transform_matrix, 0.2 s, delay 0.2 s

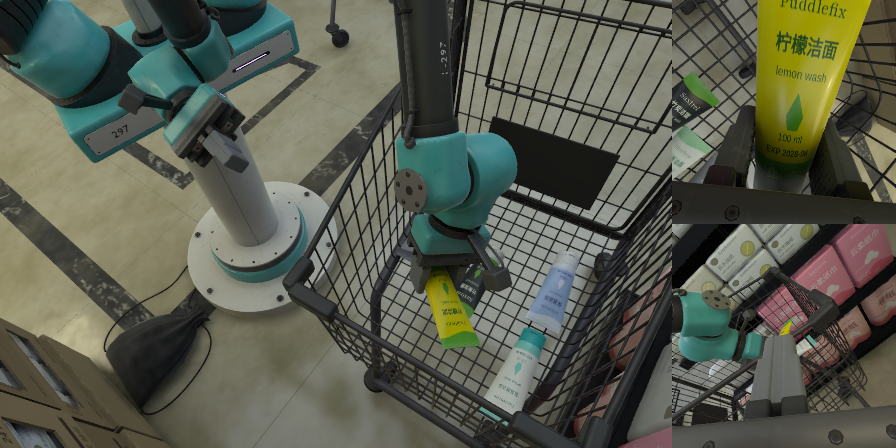R 486 -57 896, 99 4 -12, -2 -89 -45, 0. L 713 99 698, 11 -38 -92, -44 -85 30, 42. Camera 914 -135 1295, -52 25 -82, 58 80 -13
right matrix: 0.125 -0.022 0.992 0.486 -0.453 -0.891 0.038 -0.057 0.883 -0.454 -0.121 0.896; gripper: 0.000
left matrix: 0.893 -0.435 0.112 0.713 -0.366 -0.850 -0.379 0.099 0.260 0.298 -0.918 0.698; gripper: 0.042

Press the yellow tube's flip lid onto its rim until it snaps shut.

left matrix: 0.802 -0.593 0.077 0.738 -0.565 -0.793 -0.227 0.102 0.196 0.138 -0.971 0.603; gripper: 0.036
